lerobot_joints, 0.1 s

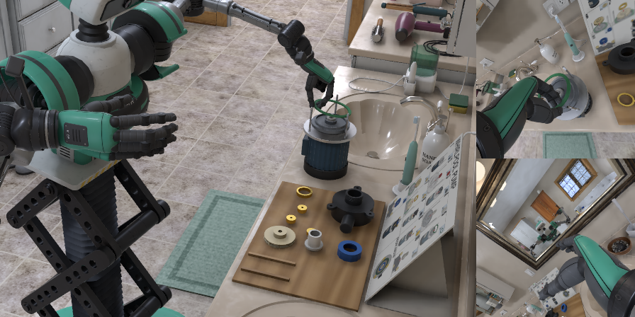R joints 20 51 40 117 -80 67 -111, 426 -333 585, 31 95 -4, 95 -31 6, 96, tips 15 -12 123, 21 106 124, 4 106 125, -13 107 122, -28 104 102. L joints 81 112 -83 116 70 -58 44, 361 545 219, -9 -4 -100, -84 -53 10, 4, tips 16 -38 125, 23 -58 125, 7 -56 126, -10 -42 56, -22 -42 51. Torso joints 284. Base. Camera 1015 -1106 1077, -41 75 -51, 87 50 4
{"right_j1.pos": 20.3, "right_j2.pos": 51.3, "right_j3.pos": 39.6, "right_j4.pos": 116.9, "right_j5.pos": -80.2, "right_j6.pos": 67.4, "right_j7.pos": -111.5, "right_grip.pos": 100, "right_thumb_x.pos": 14.9, "right_thumb_y.pos": -12.0, "right_thumb_z.pos": 123.1, "right_index_x.pos": 21.1, "right_index_y.pos": 105.6, "right_index_z.pos": 124.2, "right_middle_x.pos": 3.9, "right_middle_y.pos": 106.3, "right_middle_z.pos": 125.3, "right_ring_x.pos": -12.5, "right_ring_y.pos": 106.7, "right_ring_z.pos": 121.6, "right_little_x.pos": -28.1, "right_little_y.pos": 104.4, "right_little_z.pos": 102.2, "left_j1.pos": 80.7, "left_j2.pos": 111.8, "left_j3.pos": -83.1, "left_j4.pos": 115.8, "left_j5.pos": 69.8, "left_j6.pos": -58.4, "left_j7.pos": 44.1, "left_grip.pos": 4, "left_thumb_x.pos": 15.5, "left_thumb_y.pos": -38.0, "left_thumb_z.pos": 124.6, "left_index_x.pos": 23.0, "left_index_y.pos": -57.7, "left_index_z.pos": 125.1, "left_middle_x.pos": 6.5, "left_middle_y.pos": -56.4, "left_middle_z.pos": 125.9, "left_ring_x.pos": -10.4, "left_ring_y.pos": -42.0, "left_ring_z.pos": 55.9, "left_little_x.pos": -22.1, "left_little_y.pos": -42.2, "left_little_z.pos": 50.6, "t1.pos": 284.1, "forward.pos": 0.0, "left.pos": 0.0, "turn_left.pos": 0.0}

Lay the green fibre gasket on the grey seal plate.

{"right_j1.pos": 20.2, "right_j2.pos": 51.1, "right_j3.pos": 39.7, "right_j4.pos": 116.9, "right_j5.pos": -80.2, "right_j6.pos": 67.4, "right_j7.pos": -111.6, "right_grip.pos": 100, "right_thumb_x.pos": 14.9, "right_thumb_y.pos": -12.0, "right_thumb_z.pos": 123.1, "right_index_x.pos": 21.1, "right_index_y.pos": 105.6, "right_index_z.pos": 124.3, "right_middle_x.pos": 3.9, "right_middle_y.pos": 106.3, "right_middle_z.pos": 125.3, "right_ring_x.pos": -12.6, "right_ring_y.pos": 106.7, "right_ring_z.pos": 121.6, "right_little_x.pos": -28.1, "right_little_y.pos": 104.3, "right_little_z.pos": 102.2, "left_j1.pos": 81.6, "left_j2.pos": 111.0, "left_j3.pos": -87.6, "left_j4.pos": 115.4, "left_j5.pos": 66.9, "left_j6.pos": -55.6, "left_j7.pos": 46.0, "left_grip.pos": 0, "left_thumb_x.pos": 16.1, "left_thumb_y.pos": -49.7, "left_thumb_z.pos": 120.8, "left_index_x.pos": 22.5, "left_index_y.pos": -53.7, "left_index_z.pos": 123.5, "left_middle_x.pos": 5.6, "left_middle_y.pos": -49.0, "left_middle_z.pos": 122.9, "left_ring_x.pos": -10.6, "left_ring_y.pos": -42.2, "left_ring_z.pos": 55.8, "left_little_x.pos": -21.4, "left_little_y.pos": -41.3, "left_little_z.pos": 51.0, "t1.pos": 284.7, "forward.pos": 0.0, "left.pos": -0.2, "turn_left.pos": 0.0}
